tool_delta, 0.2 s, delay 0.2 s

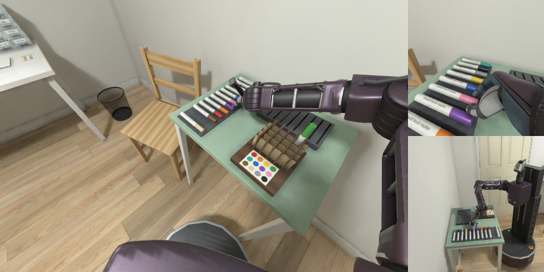R 135 388 471, -40 81 42, 73 0 69, 11, tips 13 23 105, 13 56 106, 5 36 62, -9 34 55, -18 33 50. Base. Camera 410, 0 79 61, 100 0 0

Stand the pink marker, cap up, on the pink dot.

R498500503500500500494t500506500i500494500m500500500l500500500 B500500500
